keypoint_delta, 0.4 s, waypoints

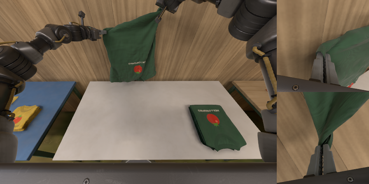R 150 92 735, 3 28 96, -94 -32 12, 4. L -239 222 737, 54 22 81, 82 6 -56, 3. Base. Head 0 50. Camera 758, 0 76 64, 100 0 0

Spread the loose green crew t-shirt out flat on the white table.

R500501502497499501505501500 L500500502496500501504501496 B500500500
